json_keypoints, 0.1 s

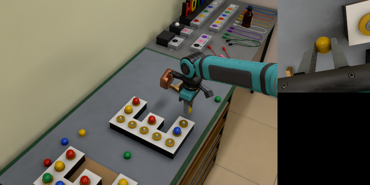R 688 -207 65, 1 0 -100, -7 100 0, 27. Camera 309 613 927, 46 -59 -66, -80 -60 -2
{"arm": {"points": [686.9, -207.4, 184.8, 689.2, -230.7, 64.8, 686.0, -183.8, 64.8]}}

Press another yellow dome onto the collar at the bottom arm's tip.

{"arm": {"points": [671.0, -155.0, 216.0, 672.7, -171.4, 96.0, 670.3, -137.9, 96.1]}}
